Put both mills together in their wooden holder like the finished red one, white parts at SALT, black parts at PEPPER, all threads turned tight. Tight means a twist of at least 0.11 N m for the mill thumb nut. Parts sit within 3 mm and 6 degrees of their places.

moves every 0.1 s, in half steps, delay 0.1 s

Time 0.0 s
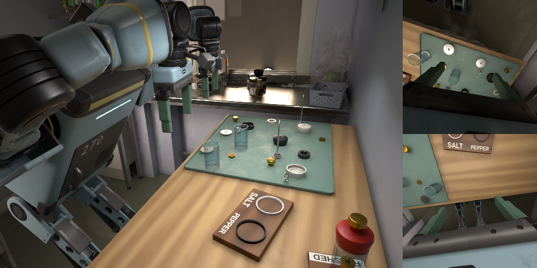C524 R482558398500600500470500405110e441518334 L505566485501600500531500595110e473506555

hold
R500494500e516520498 L500494500e494486497
R498478500e536546498 L500478500e483462492
R500464500e545552505 L500462500e477442490
R500458500e542540514 L500456500e479438490
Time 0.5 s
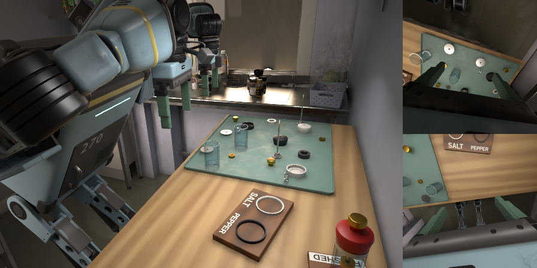C524 R482555398500600500470500405110e445523334 L505563485501600500531500595110e471503555

R500462500e528520515 L500460500e485442492
R500474500e513500509 L500474500e491456493
R502490500 Le495478494
hold
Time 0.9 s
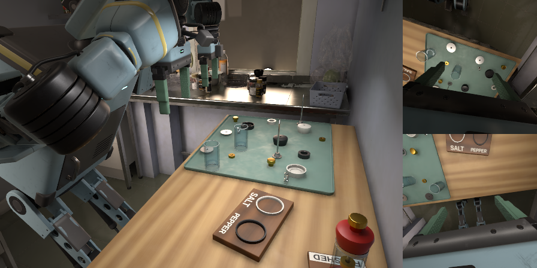C524 R482547398500600500470500405110e451527336 L505555485501600500531500595110e468491552

hold
hold
hold
R500490498500500500460
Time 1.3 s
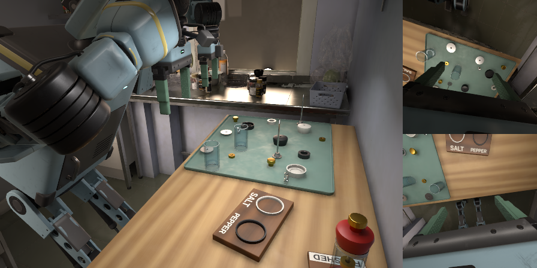C524 R482548398500600500470500405110e451528336 L505556485501600500531500595110e468490552

R497482492500498500460e492482497
R493482475500494500460e474472481
R487490451500488500460e452464463
R479504422500482500460e427474439
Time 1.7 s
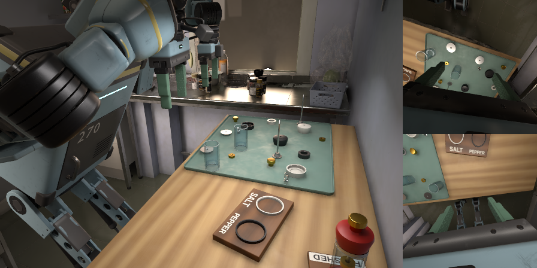C524 R481545394500600500473499404073e448524335 L505556485501600500531500595110e468490552

R473516400500478500473e410484429
R470526391500474500500e398488431
R470532391500474500500e403504438
R470536391500474500500e408518446
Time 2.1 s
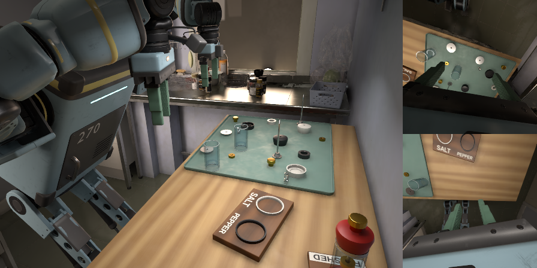C524 R476549373500600500490500401039e430520321 L505556485501600500531500595110e468490552

R470538393500474502500e417528455
R471536395500474500500e421534462
R473534398498474500500e428540468
R476528412498478500500e439534476
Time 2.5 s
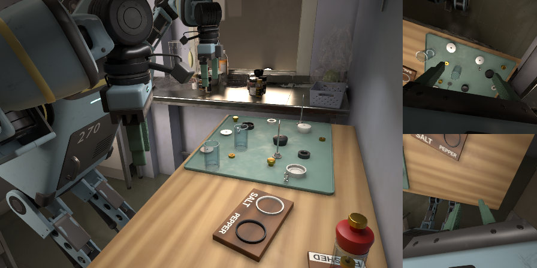C524 R470557350500600500509500400039e411526310 L505556485501600500531500595110e468490552

R480522430500484500500
R487516453500488500500
R493510473
R498504486498498500500
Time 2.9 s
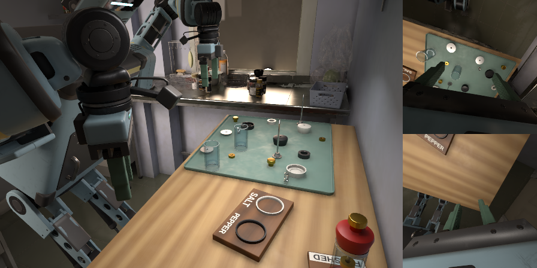C524 R467561337500600500520501402039e401532306 L505555485501600500531500595110e468490552

R500500496
hold
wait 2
L502500500
L506500501500500498500
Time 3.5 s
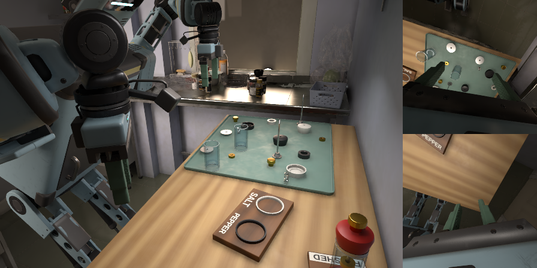C524 R467561336500600500520500402039e400532306 L505556485501600500531500595110e468490552

L512498503497500494500
L519498504495502490500
L523496508495502487500
L529494509494502485500e488504515
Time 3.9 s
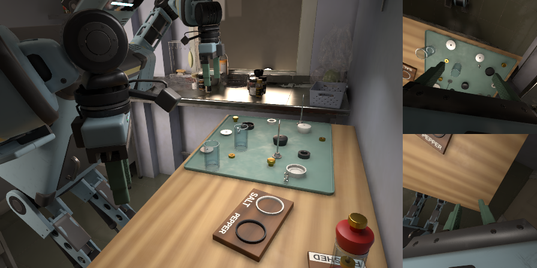C524 R467561336500600500520500402039e400532306 L507555486505600498532501595110e467491553

L535492508492504481500e486504518
L541490510491504477500e486508520
L546486513491506475500e484512524
L550482515491506471500e483514526
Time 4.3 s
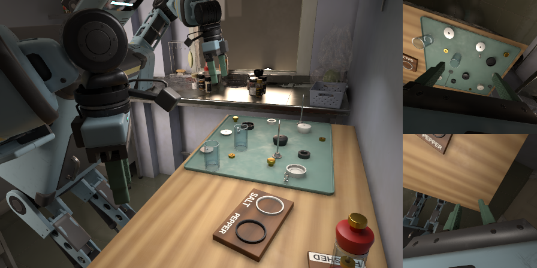C524 R467561336500600500520500402039e400532306 L514554488519598492534501594110e465492557

L552478515491508469500e483516528
L554476514490508467500e483520530
L556470516490510463500e481524532
L556464518492512461500e480526534
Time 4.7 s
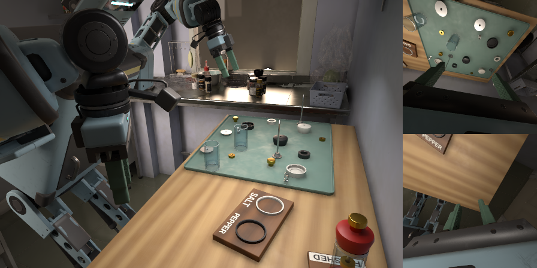C524 R467561336500600500520500402039e400532306 L526549491539591484539499592110e461496563

L556458518492514459500e480528534
L554456516491514455500e481532532
L550450513493516452500e482536534
L545446511495518452500e484540534
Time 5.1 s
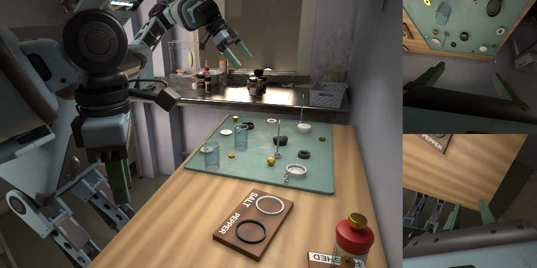C524 R467561336500600500520500402039e400532306 L538540495563573474547491588110e457502571

L539442510497520450500e485544532
L531438507498520448500e487548532
L522436502500522446500e491552529
L513436495502524443500e493554527
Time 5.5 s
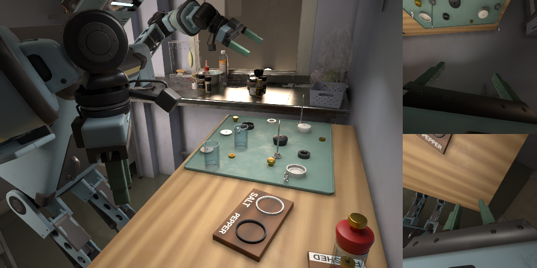C524 R467561336500600500520500402039e400532306 L546528497581546462553474581110e454511577

L503436490504526441500e495556525
L492436485506526441500e500558520
L482438478506526441500e506560517
L471444471508528441500e509560513
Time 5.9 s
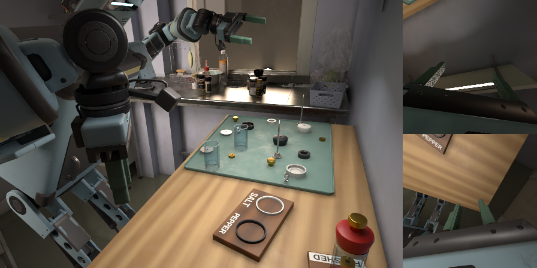C524 R467561336500600500520500402039e400532306 L547514495584511447550449570110e452523582

L460446466509528439500e511560511
L450454463511528438500e518558502
L441462458514530440500e518554502
L437472457514530442500e522548498
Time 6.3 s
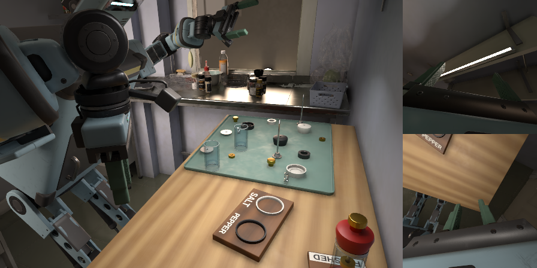C524 R467561336500600500520500402039e400532306 L538503488569481431535424555110e455535585

L433484455514530444500e522542496
L431496455519530448500e521536494
L433508459523530451500e521530492
Re500496502 L433528457529532455500e521524492
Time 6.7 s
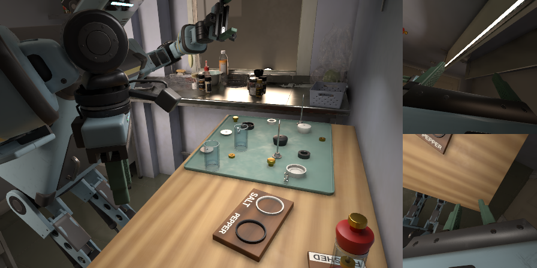C524 R467561336500600500520500402039e400532306 L525499478542467415511409541110e459544584

L444546462534530460500
L455556471537526466500
L465568478541522471500
L476578484546518475500
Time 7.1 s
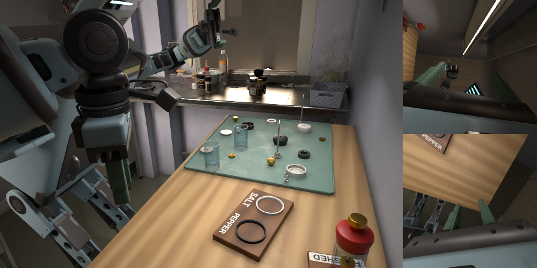C524 R467561336500600500520500402039e400532306 L512507470514482403488402517110e464548582

L487586491548514479500e517500492
L500590500550510481500e515492494
L511588509552504482500
L520588518553500486500
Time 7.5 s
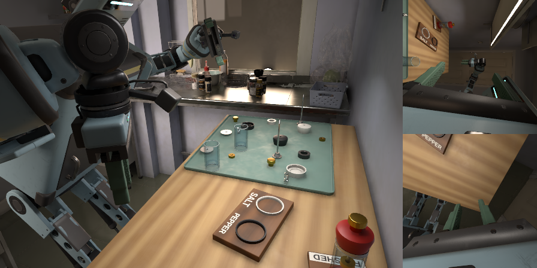C524 R467561336500600500520500402039e400532306 L509525468503515401473405484110e467548580

L529586527553496488500e517494492
L538580536553492488500e515490492
L543568542551488488500e515490492
L545562547549484489500
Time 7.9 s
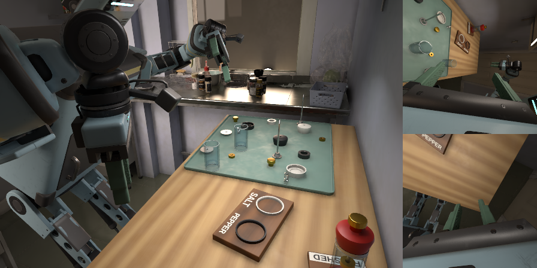C524 R467561336500600500520500402039e400532306 L515544473508552415465421449110e470547578

L548552553547482489500
L549544559543480489500e512488495
L547532561541478490500
L543522562539476490500
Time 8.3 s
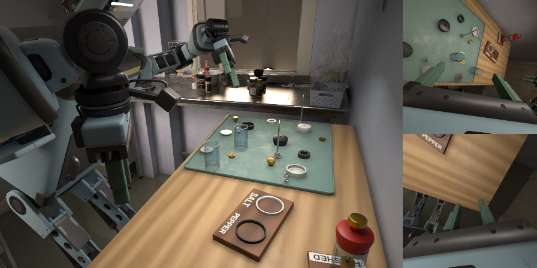C524 R467561336500600500520500402039e400532306 L525555485523576439469447421110e473545576

L541516560535476490500e513490493
L538510558533476490500e509488493
L534504557529476491500e509490493
Re500502500 L530500553525476491500e506488495
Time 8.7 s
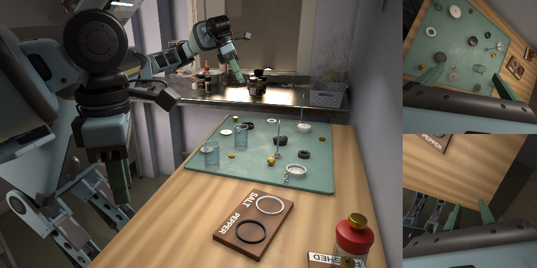C524 R467561336500600500520500402039e400532306 L534559498537587467482472406110e475543575

L525496550523478491500e505488493
L521492544521480492500e506492495
L518492538517484494500e504492496
L516492533513486495500
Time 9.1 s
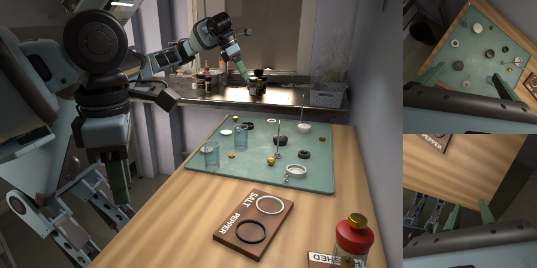C524 R466561336500600500520500402039e400532306 L540558509546588489497490401110e476541574

L511492527512488495500
L506494519510490497500
L505496513506492497500
L505498508504496498500
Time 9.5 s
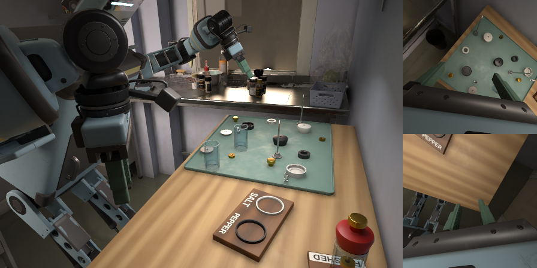C524 R467561336500600500520500402039e400532306 L542557515549587502506498400110e477540573

hold
L500500502
hold
hold
hold
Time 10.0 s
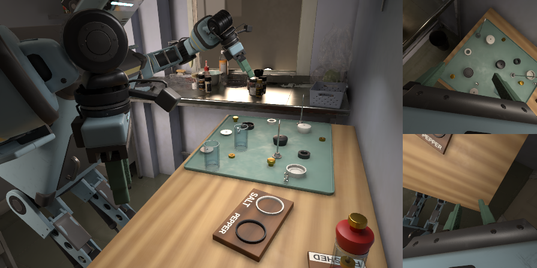C524 R467561336500600500520500402039e400532306 L543556516550587504508500400110e477540573

B501496503
B504489508
B507481515
B509475520
B510471523
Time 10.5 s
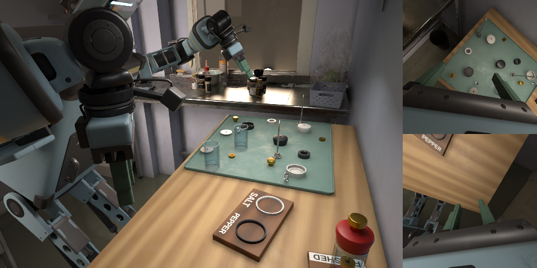C524 R469561333500600499523499403039e403532302 L541556516550587505510500401110e474540571

B510471522
B508474520
B506480515
B504489509
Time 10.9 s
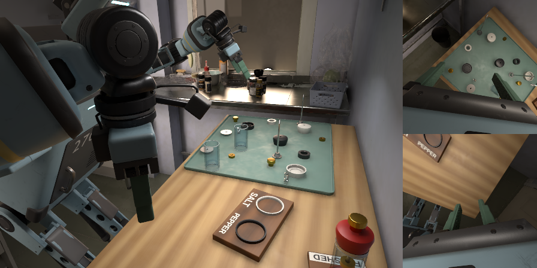C524 R477561325500600500529500404039e413532290 L537556512549587508516500401110e467540563

hold
L500502504
hold
hold
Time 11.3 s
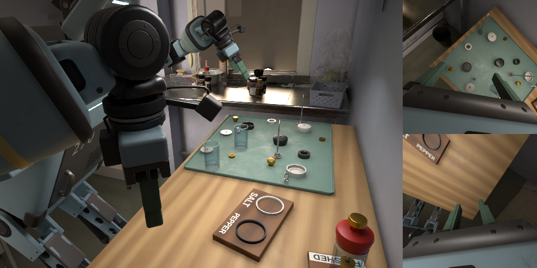C524 R479561324500600500530500405039e416532287 L537556512549587509518500402110e465540561

hold
hold
hold
L500490500500500500466
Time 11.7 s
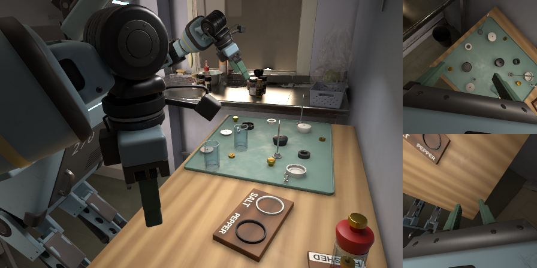C524 R479561324500600500530500405039e416532288 L536556511549587509518500402110e465540561

L502480500
L506488501500502500500
L510506503500506500500
L517538504500508500500
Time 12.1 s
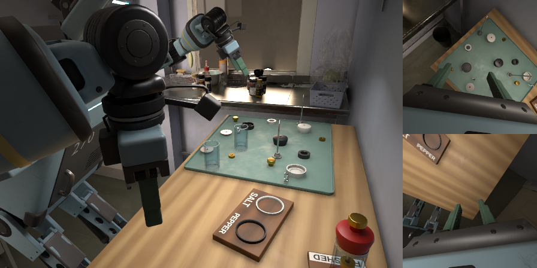C524 R479561324500600500530500405039e416532288 L537554511549587509517500402077e466540561

L523568506500510500500
L523596504500510500500
L521612504500510498500
L512620503
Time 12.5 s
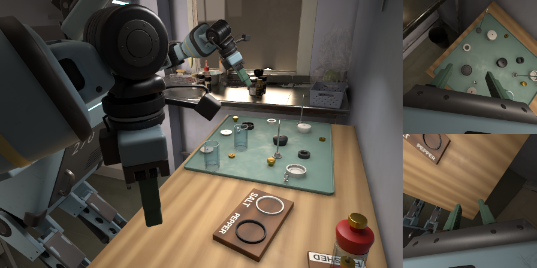C524 R479561324500600500530500405039e416532288 L541567512549587506511500401076e463543563

L508616501500504500500
L504602502
L502582502
L500554500
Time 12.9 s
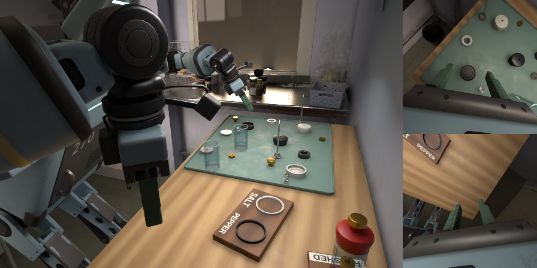C524 R479561324500600500530500405039e416532288 L544592513550587504507501400076e461549564

L498532500
L498514498
L500506500
hold
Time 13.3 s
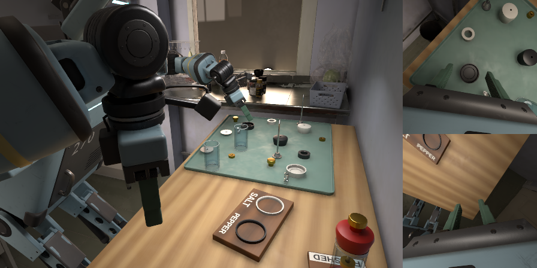C524 R479561324500600500530500405039e416532288 L543600513550587504507500400076e460551564

hold
L500506498
L502516496
L502530496e506498497
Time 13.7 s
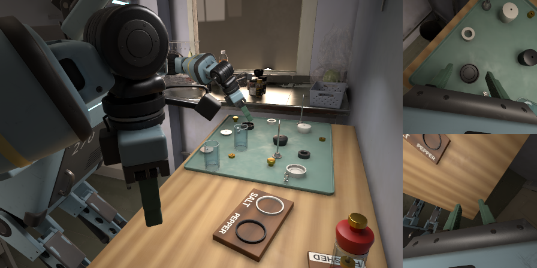C524 R479561324500600500530500405039e416532288 L544601513550587504507500400076e460551564

L502538496500502498500
L502530498
L498522500
L500510500
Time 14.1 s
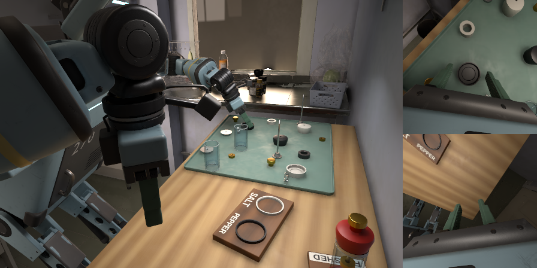C524 R479561324500600500530500405039e416532288 L544607512551586504506500400076e461551564

hold
hold
hold
L500500500500500500475
hold
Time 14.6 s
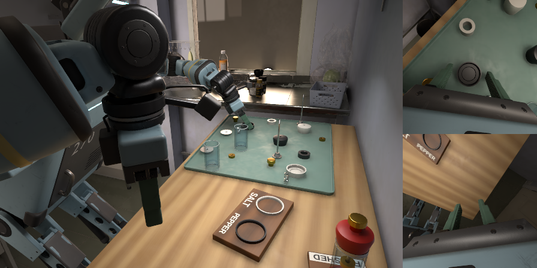C524 R479561324500600500530500405039e416532288 L544609512551586503506500400076e461552564

hold
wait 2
L500500500500500500495
L500492500
L500478500
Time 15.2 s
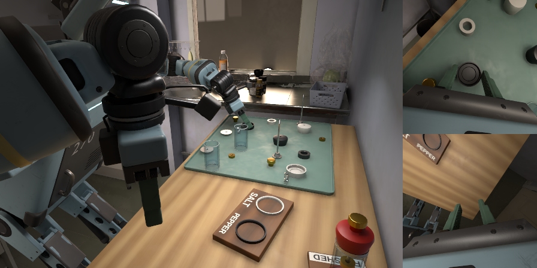C524 R479561324500600500530500405039e416532288 L544609512551586503506500400055e461552564

L500454500
L500426498
L496408482500502502500
L492408459500504502500
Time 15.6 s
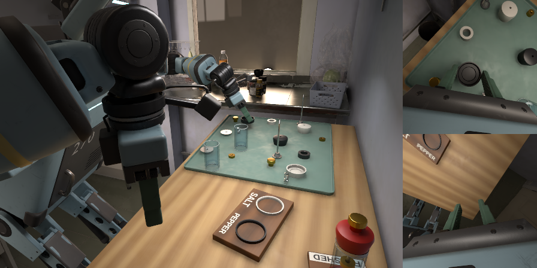C524 R479561324500600500530500405039e416532288 L544599512551586503506500400055e461550564

L486424429500508500500
L481444401500512500500e553486468
L477466384500514500500e565486453
L477484376500516500500e570494444
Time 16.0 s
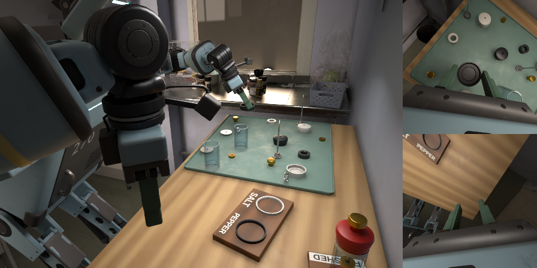C524 R479561324500600500530500405039e416533288 L541583498550586500500500400055e469547560

L476498374498516500500e571496434
L474506374500516500500
L474504374500516500500
L474508374500516500500
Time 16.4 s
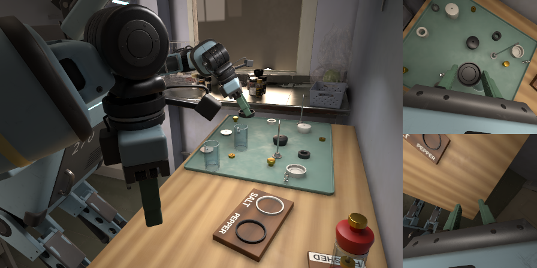C524 R479561324500600500530500405039e416532288 L536581471550586495489500401055e484546546

L476508374498516500500e560500403
L474508374498516500500e553496398
L474506374500516500500e547494392
L474506374500516500500e539498391
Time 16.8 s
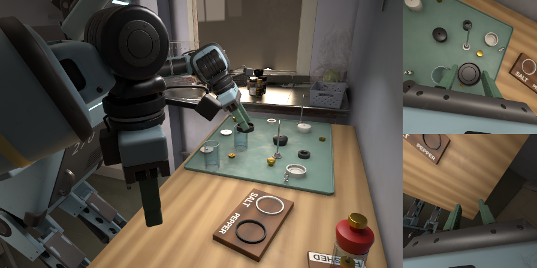C524 R479561324500600500530500405039e416532288 L531583443549586489477500403055e497546526

L474506374498516500500e530502388
L474508374498516500500e522504387
L474506374500516500500e514502386
L474504374500516498500e504498387
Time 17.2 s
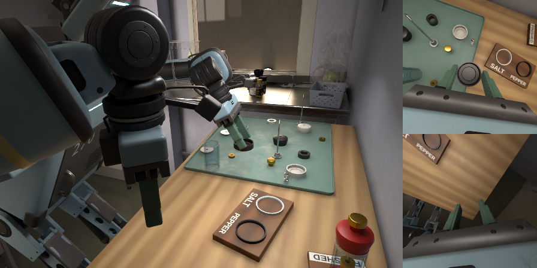C524 R479562324499600500530500405039e416533288 L526584416547587483466500406055e505546502

L472508374498516498500e496500390
L472512374498516500500e488502391
L475520378498514500500
L477526380498514500500
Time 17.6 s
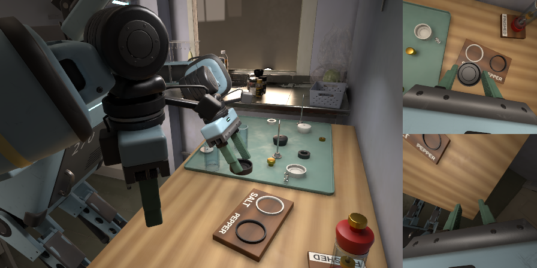C524 R479561324500600500530500405039e416532288 L520586388545587478455500410055e504546477

L479540398500514500500
L484548423500510500500
L491548455498506498500
L498538482
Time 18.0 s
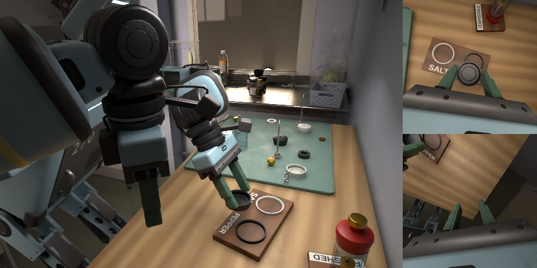C524 R479561324500600500530500405039e416532288 L515594366543587474448501415055e499550458

L502524498
hold
hold
L500500500
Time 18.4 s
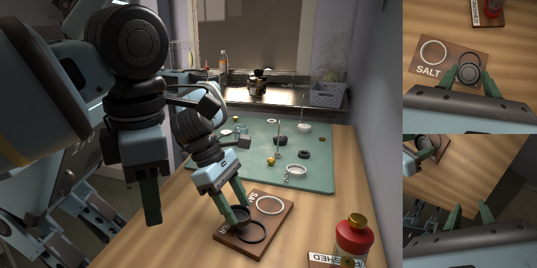C524 R479561324500600500530500405039e416532288 L515599364543586473447500415055e498553456

hold
L504502498
L511502493
L523506487
L530510483
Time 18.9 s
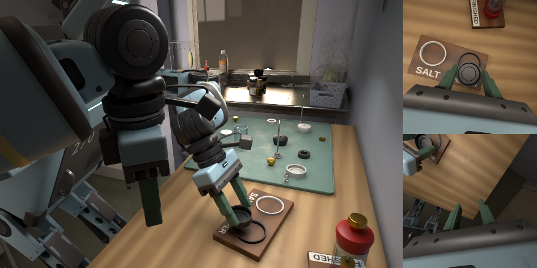C524 R479561324500600500530500405039e416532288 L516600363543586473447500415055e498553455

L528516483
L515522490
L506522495
L502518500500500500500
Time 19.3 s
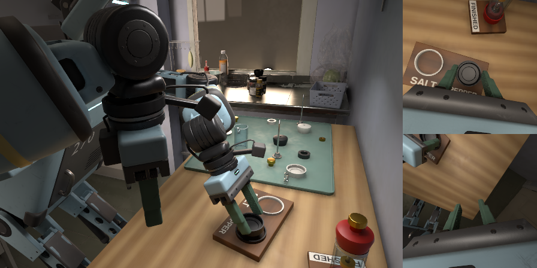C524 R479561324500600500530500405039e416532288 L522603360543586473447500415055e496555452

L500512500
hold
hold
hold
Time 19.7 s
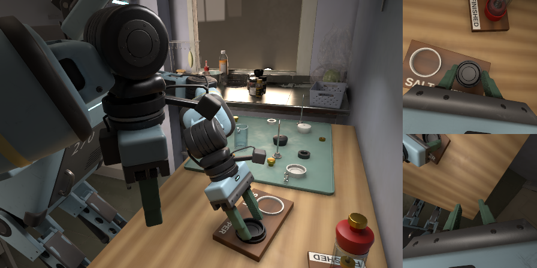C524 R479561324500600500530500405039e416532288 L522606360543586473447500415055e496556452

L500500500500500500516
hold
hold
hold
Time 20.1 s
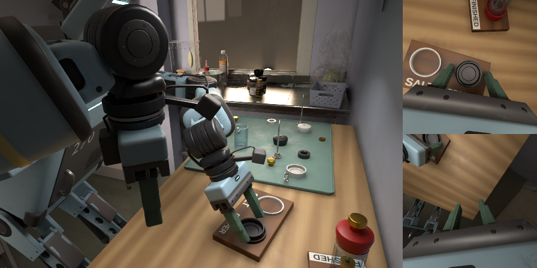C524 R479561324500600500530500405039e416532288 L522606360543586473447500415071e496556452

L498494502
L496480502
L485464512
L462452524
L455446529
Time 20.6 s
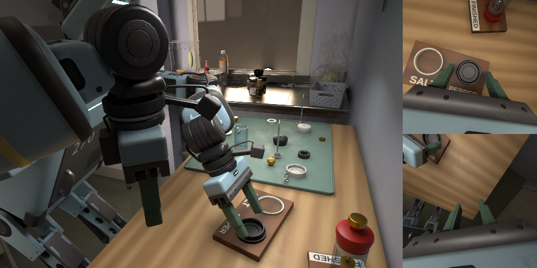C524 R479561324500600500530500405039e416532288 L520602361543586473447500415071e496554453

L462448524
L482454522
L503464528
L525470546
